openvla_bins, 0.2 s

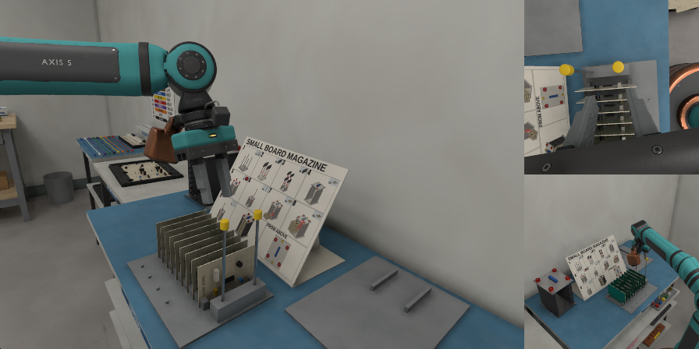R -84 36 551, 19 97 12, -68 22 -70, 35. Base. Camera 463, 4 -95 -32

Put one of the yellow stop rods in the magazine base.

131 136 119 127 126 127 82 128 128 128
